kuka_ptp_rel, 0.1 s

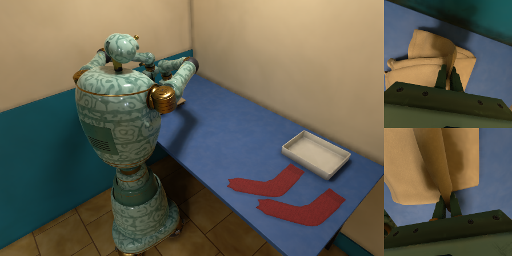R joints 107 1 -114 74 124 -83 26, 526 16 916, 8 -4 -100, 93 -37 9, 11. L joints 103 29 -110 74 114 -86 -40, 611 214 919, 14 9 -99, 92 -37 10, 9. Torso joints 306. Base. Camera -762 -812 1778, 71 37 -61, 44 -90 -4

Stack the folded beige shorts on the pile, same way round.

R: PTP_REL {A1 -1.02, A2 -0.03, A3 0.03, A4 -1.69, A5 -0.44, A6 0.12, A7 -1.41}
R: GRIP(7.1)
L: PTP_REL {A1 -1.11, A2 -2.05, A3 0.36, A4 -3.92, A5 0.76, A6 -0.54, A7 -1.74}
L: GRIP(5.7)
